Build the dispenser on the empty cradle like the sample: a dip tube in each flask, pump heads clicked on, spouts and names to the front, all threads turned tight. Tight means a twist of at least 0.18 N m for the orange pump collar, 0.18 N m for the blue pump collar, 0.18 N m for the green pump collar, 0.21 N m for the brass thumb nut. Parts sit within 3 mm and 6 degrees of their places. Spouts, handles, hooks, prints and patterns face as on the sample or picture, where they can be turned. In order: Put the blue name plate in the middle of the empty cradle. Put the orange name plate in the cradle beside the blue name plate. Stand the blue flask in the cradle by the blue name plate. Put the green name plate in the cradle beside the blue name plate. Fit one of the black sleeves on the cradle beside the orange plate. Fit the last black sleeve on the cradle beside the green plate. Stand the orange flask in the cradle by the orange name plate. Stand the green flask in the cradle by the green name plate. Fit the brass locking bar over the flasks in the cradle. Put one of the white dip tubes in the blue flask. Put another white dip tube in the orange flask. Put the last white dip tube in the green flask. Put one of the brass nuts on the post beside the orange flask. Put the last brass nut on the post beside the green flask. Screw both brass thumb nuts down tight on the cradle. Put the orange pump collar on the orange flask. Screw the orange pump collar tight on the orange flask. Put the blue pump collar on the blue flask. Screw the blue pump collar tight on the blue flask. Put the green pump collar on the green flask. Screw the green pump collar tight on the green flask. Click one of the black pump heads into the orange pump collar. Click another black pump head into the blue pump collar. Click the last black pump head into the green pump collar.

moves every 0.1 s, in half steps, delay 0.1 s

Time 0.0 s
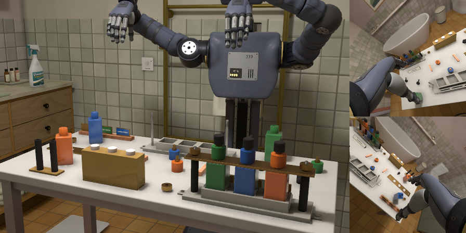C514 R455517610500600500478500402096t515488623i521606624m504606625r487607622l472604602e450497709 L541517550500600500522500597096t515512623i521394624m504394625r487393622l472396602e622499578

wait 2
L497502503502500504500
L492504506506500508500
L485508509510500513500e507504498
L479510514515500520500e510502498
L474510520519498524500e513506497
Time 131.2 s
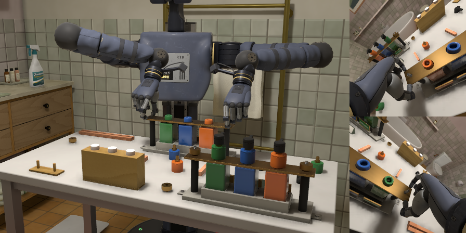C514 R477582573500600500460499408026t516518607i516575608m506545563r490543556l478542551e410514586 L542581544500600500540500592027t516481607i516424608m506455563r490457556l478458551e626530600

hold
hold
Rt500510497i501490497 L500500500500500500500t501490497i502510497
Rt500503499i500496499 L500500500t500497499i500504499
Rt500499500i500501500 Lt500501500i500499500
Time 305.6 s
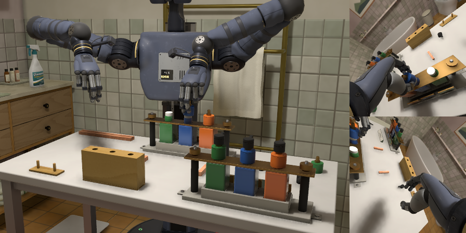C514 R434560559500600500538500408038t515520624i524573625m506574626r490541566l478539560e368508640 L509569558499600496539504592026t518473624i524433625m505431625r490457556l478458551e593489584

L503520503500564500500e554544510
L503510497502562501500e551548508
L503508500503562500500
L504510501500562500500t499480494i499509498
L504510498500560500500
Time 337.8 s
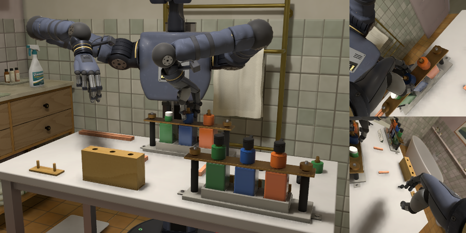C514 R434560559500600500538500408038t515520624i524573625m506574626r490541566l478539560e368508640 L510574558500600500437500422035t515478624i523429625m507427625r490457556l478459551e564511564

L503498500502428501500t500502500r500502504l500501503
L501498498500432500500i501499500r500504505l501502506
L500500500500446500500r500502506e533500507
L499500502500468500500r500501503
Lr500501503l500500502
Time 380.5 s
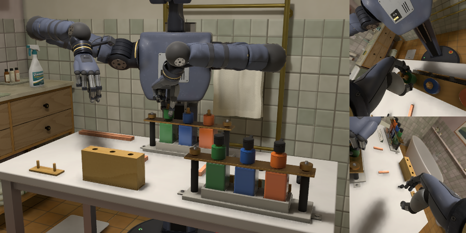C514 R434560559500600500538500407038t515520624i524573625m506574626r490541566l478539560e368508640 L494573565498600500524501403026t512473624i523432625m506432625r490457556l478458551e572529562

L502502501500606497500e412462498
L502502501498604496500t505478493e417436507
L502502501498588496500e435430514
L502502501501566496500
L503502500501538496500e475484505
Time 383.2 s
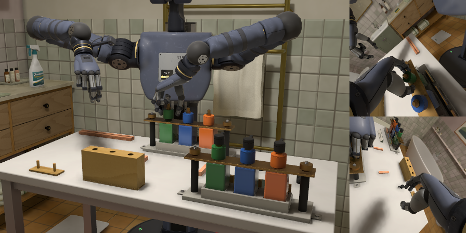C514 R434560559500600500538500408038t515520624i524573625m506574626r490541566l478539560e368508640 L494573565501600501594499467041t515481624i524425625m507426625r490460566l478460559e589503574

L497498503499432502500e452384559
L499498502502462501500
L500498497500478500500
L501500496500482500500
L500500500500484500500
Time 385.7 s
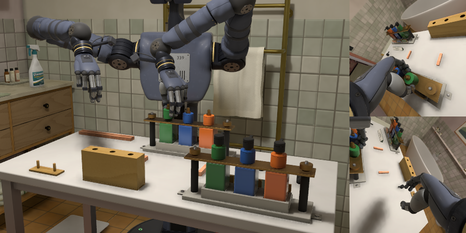C514 R434560559500600500538500408038t515520624i524573625m506574626r490541566l478539560e368508640 L494573565500600500450500587041t515481624i524425625m507426625r490460566l478460559e550484577

L500500500500488500500
hold
L503500500500500500500
L500500500
Lt500497500i500503500m500503500
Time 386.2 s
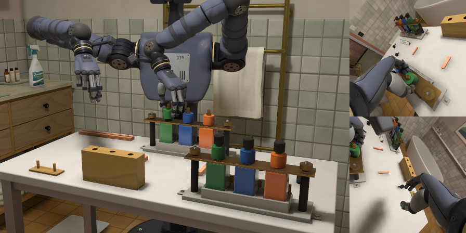C514 R434560559500600500538500408038t515520624i524573625m506574626r490541566l478539560e368508640 L494573566500600500437500577041t515481624i524425625m507426625r490460566l478460559e547484577

Lt500489500i500511500m500510500
Lt500495500i500502500m500502500
Lt501489498i500504499m500505498r500500498l501500498
Lt502482495i499506498m499505497r500500497
Lt502479494i499509498m499508497l501500497
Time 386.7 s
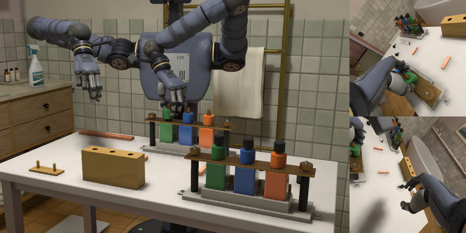C514 R434560559500600500538500408038t515520624i524573625m506574626r490541566l478539560e368508640 L494573566500600500437500577031t515476624i524430625m507431625r490460565l479460559e547484577

L501500498500502500500t502478494i499511498m499509498r500500497
L503500497500522500500i499511497r500500497l500500498
L504500498500546500500l500500498
L503500500500570500500r500500497l500500498e554494500
L501500498500592500500l500499498
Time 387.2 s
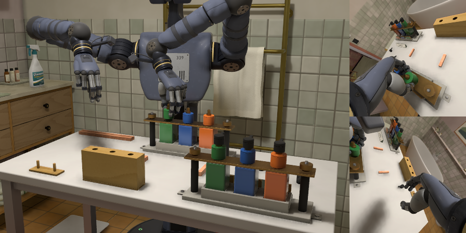C514 R433560559500600500538500408038t515520624i524573625m506574626r490541566l478539560e368508640 L494573566500600500451500587027t515475624i524432625m505434624r490460561l479460555e550484577

L501500498500602500500e599510498
L503500500500602500500r500499498l500499498
L502500501500602500500e613528504
L502500501500602500500
L502500501500592503500t500479494r500499499l500499499e587526514
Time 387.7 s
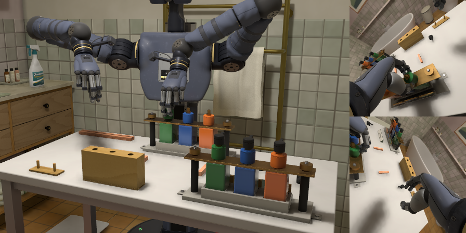C514 R434560559500600500538500408038t515520624i524573625m506574626r490541566l478539560e368508640 L494573566501600500538500592027t516474624i524431625m505434625r490459558l478459552e575488577

L502500501500580503500e554508519
L502500501500572500500
L502500501500566500500t500481494i498512497m501509496r499499499
L500500500502562501500e533548488
L500500500502562501500e538586472
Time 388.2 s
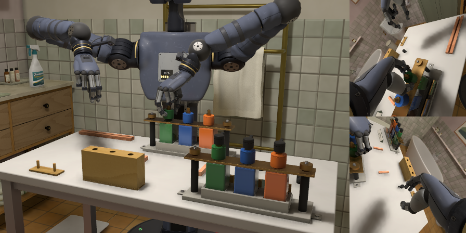C514 R433560559500600500538500407038t515520624i524573625m506574626r490541566l478539560e368508640 L494573566501600499591500542027t515473624i524430625m506433625r490458557l478458551e590492580

L502500501502566501500t501484496i498510498m500508498r500499499e532614464
L500500503500574500500t501487496i499509498m500506498e516624461
L503500503500580500500t501484495i498511497m500508497e493612464
L503502503501590498500t502482494i499512497m500510496
L503502503500598497500t502481494i498513497m500511496
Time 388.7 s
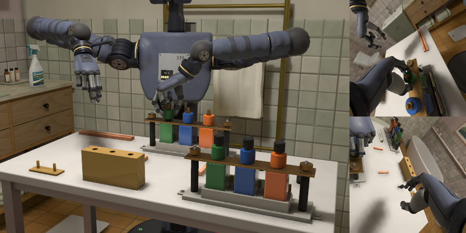C514 R434560559500600500538500407038t515520624i524573625m506574626r490541566l478539560e368508640 L494573565500600500598500478027t514473624i524430625m506432625r490457556l478458551e595520571

L503500503500602500500e430530466
L505500504500604500500t504481494
L506500502498604499500e412512472
L506500502500604497500e407494478
L506500502498604496500e409484485
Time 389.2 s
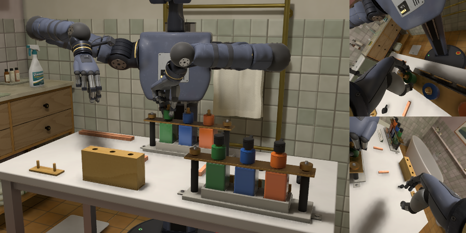C514 R433560559500600500538500407038t515520624i524573625m506574626r490541566l478539560e368508640 L494573565499600500540501408027t512473624i524431625m506432625r490457556l478458551e576529563

L506500502497604497500
R504498501 L507500501497604497500t506479494i499510497e419464498
L506500499497602497500e423424509
L506500499497584497500e440428513
L507500498497562497500e461452512
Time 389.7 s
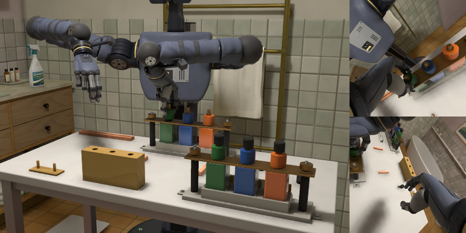C514 R434560559500600500538500408038t515520624i524573625m506574626r490541566l478539560e368508640 L493573566498600501447500415027t513475624i524433625m506434624r490457556l478458551e554520561

L507500498497536497500m500507498
hold
hold
hold
Lt503483496i499507499m500506498
L507500498497496497500t501494499i500502499m500502499
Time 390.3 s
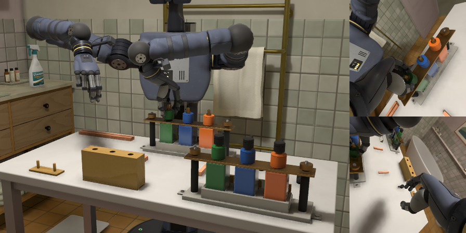C514 R434560559500600500538500408038t515520624i524573625m506574626r490541566l478539560e368508640 L493573566499600501425500434027t514475624i524433625m506434624r490457556l478458551e548515563

L505500497498492499500t500501500i500499500m500499500
L505500497498486499500t500502500i500498500m500498500
L505500497497468497500t501503500i500496500m500496500e513494500
R500500500 L504500498497448497500t501503500i500495500m500495500
L501500498498426499500m500494500r500500503l501502502e542500499
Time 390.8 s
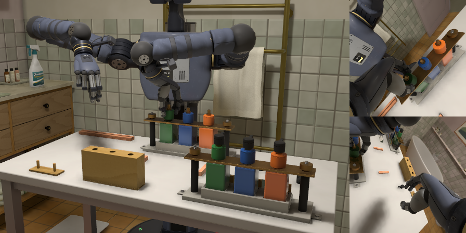C514 R434560559500600500538500408038t515520624i524573625m506574626r490541566l478539560e368508640 L494573566500600500438500422034t514480624i524430625m506431624r490457556l478458551e550515563

L501500498500408500500t501502500m500496501r500501504l500501502
L501500498500402500500t501500500m500497501r500502507l501502506e574498504
L503500500499400502500i500499500r500501504l500501504e582488510
L502498501499398502500r500500504
L502498501500398500500r500500502l500500502e585482523
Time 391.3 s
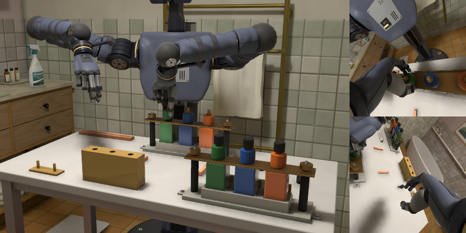C514 R434560559500600500538500408038t515520624i524573625m506574626r490541566l478539560e368508640 L494573566500600499520499402040t515481624i524426625m506426625r490459562l478461556e566514563

L500500500500400500500r500500502
L500500500499400502500r500500502e578464538
L500500500499398502500r500500502l501500502e564446545
L500498500499398502500
L502498501499402502500r500501501e512400559
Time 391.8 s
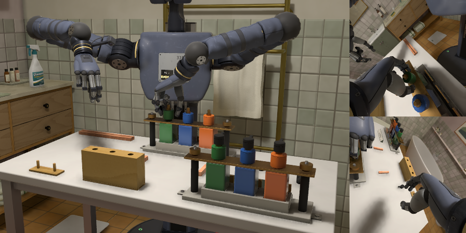C514 R434560559500600500538500408038t515520624i524573625m506574626r490541566l478539560e368508640 L494574565501600500592499460040t515481624i524426625m506426625r490459565l479461559e587505572

L499498502499408502500
L499498502499434502500
L499498502500464500500
L498500499500480500500
L500500497500484500500
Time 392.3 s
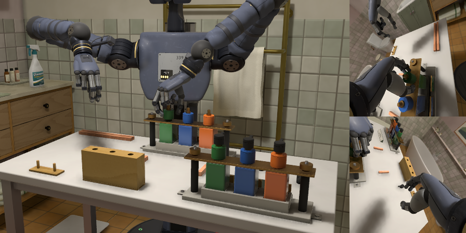C514 R433560559500600500538500407038t515520624i524573625m506574626r490541566l478539560e368508640 L494573566500600500598500520040t515481624i524426625m506426625r490460566l479461560e581480586

L500500500500484500500
L500498500500484500500
L500498500500482500500e465470523
L502500501500482500500e472478518
L502502501500484500500e481486513
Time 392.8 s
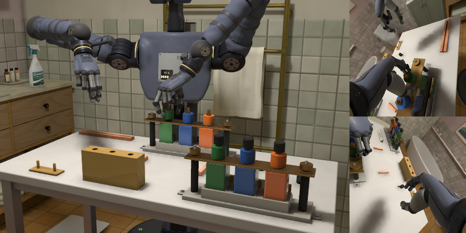C514 R434560559500600500538500408038t515520624i524573625m506574626r490541566l478539560e368508640 L494573566500600500593500536040t515481624i524426625m506426625r490460566l479461560e572471592

L500500500500484500500e491494508
L499500502500484500500e509506495
L499500502500480500500
L501500498500460500500
L503500497500438500500
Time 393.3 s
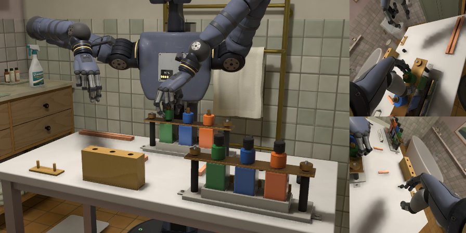C514 R433560559500600500538500408038t515520624i524573625m506574626r490541566l478539560e368508640 L494574566500600500586500552040t515481624i524426625m506426625r490460566l479461560e572471592

L500498497499424502500
L497498500500412500500
L496500502500402500500
L497502500500398500500e418510477
L500500500500398500500e434544451
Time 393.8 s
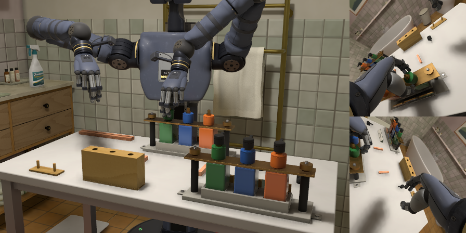C514 R434560559500600500538500408038t515520624i524573625m506574626r490541566l478539560e368508640 L494573566499600500523500597040t515481624i524426625m506426625r490460566l479461560e566475586

L503502500501398498500e430542459
L504502498501404498500
L500500503501420498500
L499500504501444498500
L502500501500472500500
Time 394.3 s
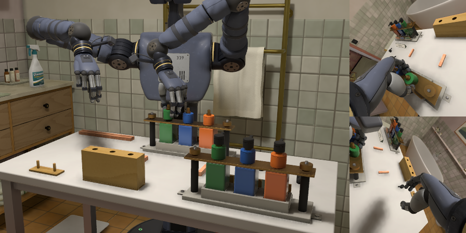C514 R433560559500600500538500408038t515520624i524573625m506574626r490541566l478539560e368508640 L494573566500600500443500582040t515481624i524426625m506426625r490460566l479461560e548482579

hold
L501500498
hold
Lt500494500i500505500m500506500
Lt500495500i500505501m500505500
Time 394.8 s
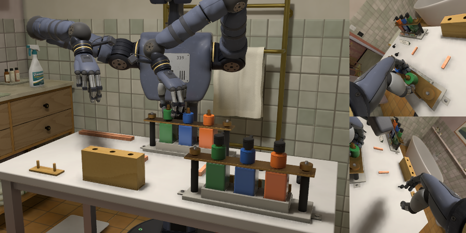C514 R434560559500600500538500408038t515520624i524573625m506574626r490541566l478539560e368508640 L494573566500600500437500578040t515481624i524426625m506426625r490460566l479461560e545482579

Lt500493499i499502500m500504499r500500499l500500499
Lt501486497i499504499m500505498r500500497l500500497
Lt502479494i499508498m499508497
Lt502479494i499508498r500500497
L503500497500506500500t502479494i499510498m500509497r500500497l501499498
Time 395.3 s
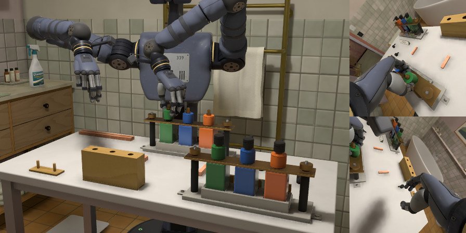C514 R434560559500600500538500408038t515520624i524573625m506574626r490541566l478539560e368508640 L494573566500600500437500578028t515474624i524431625m506433624r490460563l479461557e545482579

L504500498500528500500l501499498
L504500498500552500500r500500497l501499498e537492502
L503500497500578500500t501479494r500500497l500500498
L501500498500596500500l500500498e594520483
L501500498500602500500r500499497l500500498
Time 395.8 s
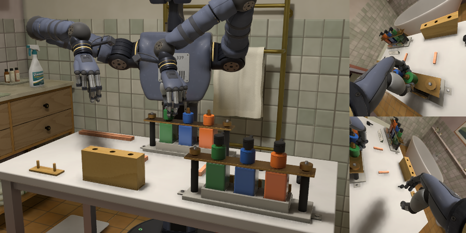C514 R433560559500600500538499408038t515520624i524573625m506574626r490541566l478539560e368508640 L494573566500600500478500598027t516474624i524431625m506433624r490460559l479460554e553481579

L503500500500604500500
L502500501500604500500l500499498
L502500501500600500500
L502500501499590502500r499499499e580530513
L502502501502580501500
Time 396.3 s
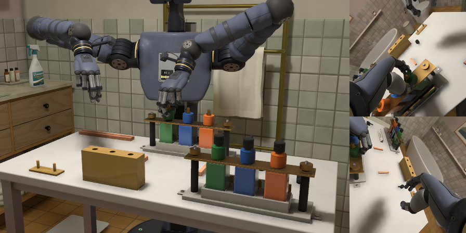C514 R434560559500600500538500408038t515520624i524573625m506574626r490541566l478539560e368508640 L494573566501600500566500575027t516474624i524431625m507433624r490459557l478459551e582491577

L502502501502572501500
L502500501502568501500i499511497r500498499
L502500501500564500500e533560485
L500500503500564500500e532598470
L502500501502570501500e523618465
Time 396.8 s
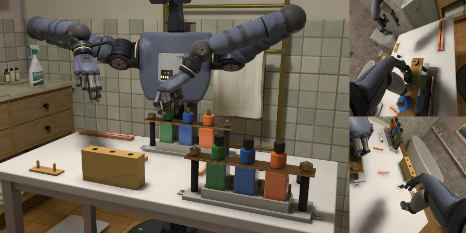C514 R433560559500600500538500408038t515520624i524573625m506574626r490541566l478539560e368508640 L494574565501600499598500520027t515473624i524431625m506432624r490457556l478459551e593499578

L502500501502578501500e503620464
L503502503500586500500e479604465
L503502503500594500500
L503502503501600498500
L503500503501604498500e421522467
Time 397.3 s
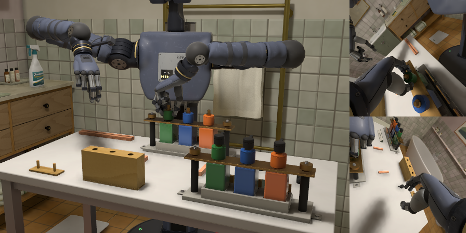C514 R433560559500600500538500407038t515520624i524573625m506574626r490541566l478539560e368508640 L494574565499600499584500445027t514473624i524430625m506431625r490457556l478459551e591527568

L503500503500604497500t504481494i498511497m499511496
L505500504498604499500e409502475
L506500502498604499500e407488481
L506500502500604497500t506480494m500510497
L504500501498604496500e414472495
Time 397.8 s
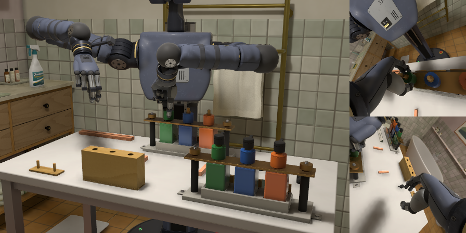C514 R433560559500600500538500408038t515520624i524573625m506574626r490541566l478539560e368508640 L494574565498600500502500400027t513473624i523431625m505432624r490457556l478459551e569530561

L504500501497604497500e419432504
L507500501497594497500e436418512
L507500501498574496500e452434515
L507500498500548497500e470458512
L507500498498522499500
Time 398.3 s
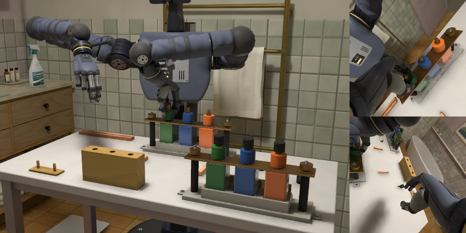C514 R433560559500600500538500408038t515520624i524573625m506574626r490541566l478539560e368508640 L493574566499600501428500430027t516475624i523432625m505434624r490457556l478459551e550516562

hold
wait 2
Lt501489497i499504499m500503499
L507500498498496499500t499500500i500501500m500501500
L507500498498492499500t500501500i500498500m500498500
L504500498498486499500t501502500i500497500m500497500
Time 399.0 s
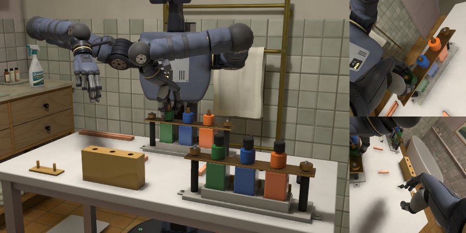C514 R433560559500600500538500408038t515520624i524573625m506574626r490541566l478539560e368508640 L494574566499600501426500433029t515477624i523432625m505434624r490457556l478459551e548514563

L504500498497468497500t501502500i500495500m500495500
L503500497498448499500t501502500i500497500
L501500498500426500500i500499500e542500499
L503500500500408500500
L503500500500402500500t500501500i500500501m500498500r500502504l500500502e571494504
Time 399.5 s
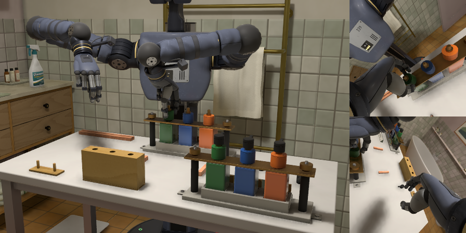C514 R434560559500600500538500408038t515520624i524573625m506574626r490541566l478539560e368508640 L494574566500600500464500407037t516480624i523428625m505429624r490457556l478459551e554515562

L502500501500400500500i500499501m501498501r500501503l500501503
L500500500500398500500i500498501m501498501r500502507l501502506e585488515
L500500500500398500500t499500500m501498501r500500504l501502505
L500498500499400502500r500500504l500500503e584474530
L502498501499400502500m500499500r500500502l500500502
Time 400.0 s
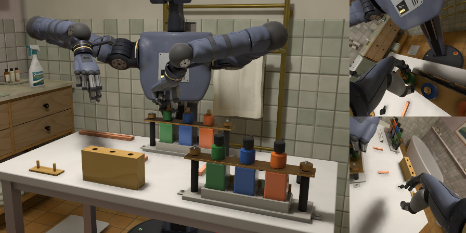C514 R434560559500600500538500408038t515520624i524573625m506574626r490541566l478539560e368508640 L494574566501600500555500417040t515481624i523426626m506426625r490459562l479461557e576513565

L502498501499398502500r500500502l500500502e564448545
L500500500499398502500
L499500502499402502500r500501501e510398557
L497498503499408502500r500501501
L499496502500434500500
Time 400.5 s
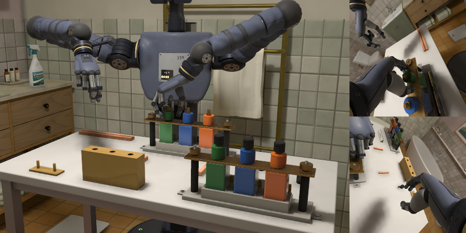C514 R434560559500600500538500408038t515520624i524573625m506574626r490541566l478539560e368508640 L495574566500600500600500495040t515481624i523426626m506426625r490459565l478461559e589495577

L497498500502464501500r500501501
L498500499502478501500
L503500497500482500500r500500501
L503500500498484499500
L499500502498482499500
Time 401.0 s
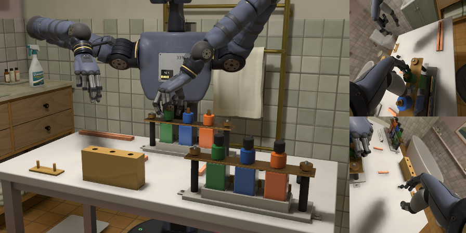C514 R434560559500600500538500408038t515520624i524573625m506574626r490541566l478539560e368508640 L495574566500600500596500527040t515481624i523426626m506426625r490460566l478461559e577476588

L499500502500482500500e465472523
L500500500500482500500e484486513
L501500498500484500500e492492506
L500500500500482500500e502500501
L499500502500482500500
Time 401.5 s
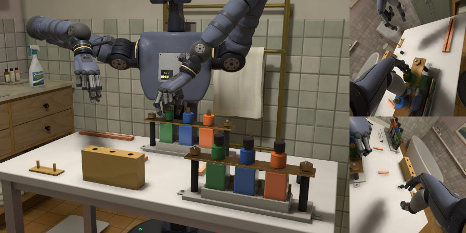C514 R434560559500600500538500408038t515520624i524573625m506574626r490541566l478539560e368508640 L495574566500600500591500542040t515481624i523426626m506426625r490460566l478461559e570469593

L499500502500470500500
L501500498500444500500
L503498497499424502500
L500498497499412502500e452496486
L497500500500404500500
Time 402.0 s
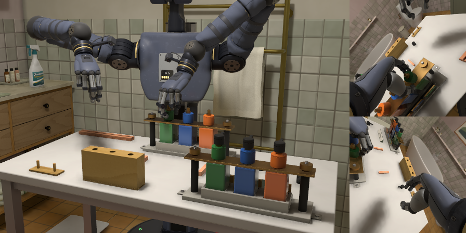C514 R434560559500600500538500408038t515520624i524573625m506574626r490541566l478539560e368508640 L495574565500600500561500579040t515481624i523426626m506426625r490460566l478461559e575476587

L496500502500398500500e420508478
L499500502500398500500e436548448
L503502500501398498500e435552450
L504504498503400500500
L500502503501414498500
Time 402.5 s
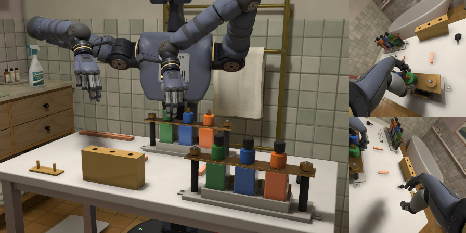C514 R434560559500600500538500407038t515520624i524573625m506574626r490541566l478539560e368508640 L494574565499600500472500596040t515481624i523426626m506426625r490460566l478461559e556482579

L497498503500436497500
L499500502500464500500
L503502500
hold
hold
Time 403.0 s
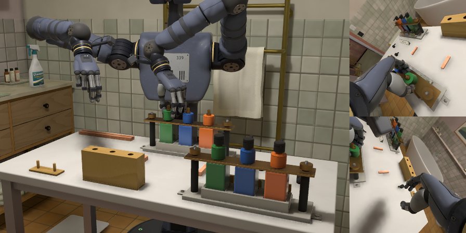C514 R434560559500600500538500408038t515520624i524573625m506574626r490541566l478539560e368508640 L494574566500600499437500577040t515481624i523426626m506426625r490460566l478461559e546484578

Lt500497500i500505500m500504500
Lt500490500i500506500m500511500
Lt500493500i500507500m500505500
Lt500501500i500507500m500506500
Lt501496499i500504499m500501499
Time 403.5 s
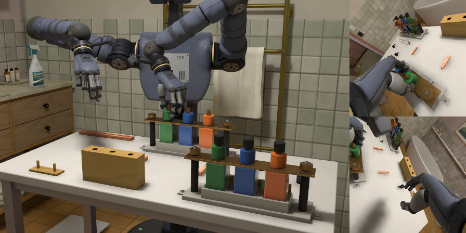C514 R434560559500600500538500408038t515520624i524573625m506574626r490541566l478539560e368508640 L494574566500600500437500578030t515477625i523431626m506432626r490460566l478461559e546484578

Lt501486497i499506498m500506498r500500497l501500498
L500500500500502500500t502480495i499506497m500506497
L500500500500520500500t501484496i499506498m500505498r500500497l501500497
L500500500500544500500t502484496i499508498m500506498r500500497
L503500500500572500500t501484496r500500497l500500498e553492502
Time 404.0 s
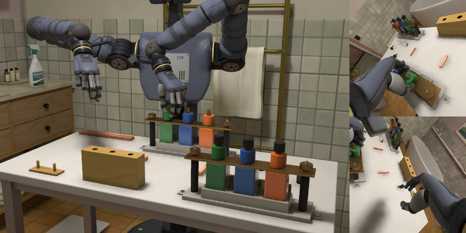C514 R433560559500600500538500408038t515520624i524573625m506574626r490541566l478539560e368508640 L494574566500600500446500584028t515475624i524432625m506434625r490460563l479461557e547484578

L501500498500592500500r500500497l500500498
L503500500500600500500t500483496i499509498m500506498r500500497l500500498
L502500501500602500500t501481495i499511497m500508497l500499498e607518499
L502500501500602500500t501479494i499512497m499509497r500499497l500499498
L502500501500602500500t501479494l500499498e605530508
